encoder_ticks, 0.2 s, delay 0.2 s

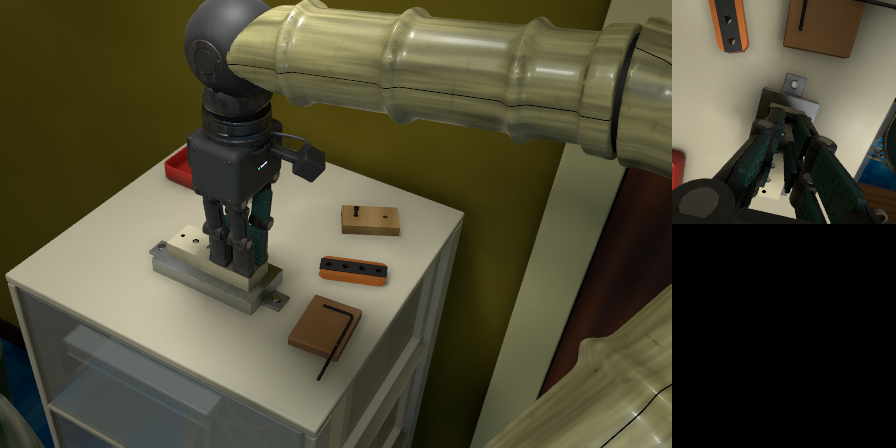R joints 128 31 76 125 -58 -78 -3, 497 11 935, 0 0 -100, -100 1 0, 12. Torso joints 415. Camera 15 -325 1446, 71 33 -63, 47 -88 7
3509,2403,2915,3470,1383,1155,2014,12,415

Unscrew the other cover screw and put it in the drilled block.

3599,2384,2807,3461,1427,1228,2553,13,416
